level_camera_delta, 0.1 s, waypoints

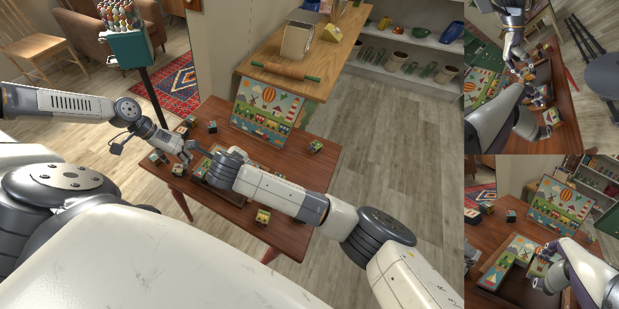R -17 551 347, -22 97 13, 51 0 86, 33, tips 15 22 124, 24 70 125, 7 70 125, -10 42 56, -22 42 51. L -191 556 370, 0 100 0, -99 0 16, 47, tips 15 -16 125, 24 -78 125, 6 -78 125, -10 -40 66, -22 -39 60. Camera 629, 0 81 59, 100 0 0

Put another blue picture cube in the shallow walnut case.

R495526505500500500485t501515497i499491498m500494498r500500500l501500500 L500501500500500500499t500500500i500500500m500501500r500499499l500500500
